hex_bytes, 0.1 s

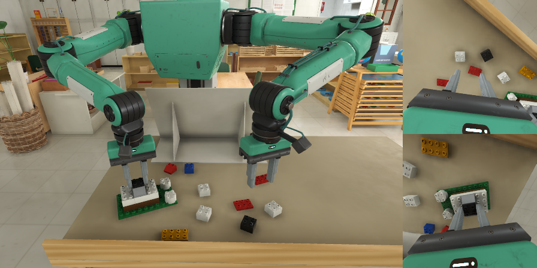R -179 394 508, 0 100 1, -93 0 -36, 31. L 145 366 470, 0 100 0, -93 0 -36, 46. Base. Camera 1211, -1 45 89, 100 1 0

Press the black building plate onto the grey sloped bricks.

8018027FB80080080095880080080080080080093E800800800
